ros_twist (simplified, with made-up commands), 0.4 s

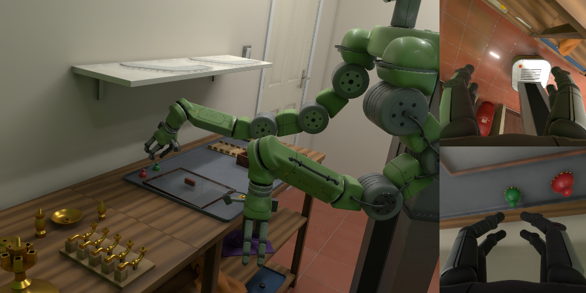R 734 -386 73, 41 -36 -84, 65 76 -1, 26, tips 18 -21 146, 18 21 146, -18 21 146, -18 -21 147. L 363 217 86, 0 0 -100, 0 -100 0, 126, tips 18 74 147, 18 -74 147, -18 -74 147, -18 74 147. Base. Camera 470 1127 657, 1 -95 -33, -99 -4 11

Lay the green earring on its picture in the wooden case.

right_twist: {linear: {x: -0.003, y: 0.004, z: -0.051}, angular: {x: 0.03, y: -0.01, z: 0.00}}
right_gripper: {position: 0.010}
right_thumb: {thumb_x: 0.000, thumb_y: 0.023, thumb_z: 0.000}
right_index: {index_x: 0.000, index_y: -0.023, index_z: 0.000}
right_middle: {middle_x: 0.000, middle_y: -0.023, middle_z: 0.000}
right_ring: {ring_x: 0.000, ring_y: 0.013, ring_z: 0.000}
left_twist: {linear: {x: 0.000, y: 0.000, z: 0.000}, angular: {x: 0.00, y: 0.00, z: 0.00}}
left_gripper: {position: 0.126}
left_thumb: {thumb_x: 0.000, thumb_y: 0.000, thumb_z: 0.000}
left_index: {index_x: 0.000, index_y: 0.000, index_z: 0.000}
left_middle: {middle_x: 0.000, middle_y: 0.000, middle_z: 0.000}
left_ring: {ring_x: 0.000, ring_y: 0.000, ring_z: 0.000}
cmd_vel: {linear: {x: 0.000, y: 0.000}, angular: {z: 0.000}}
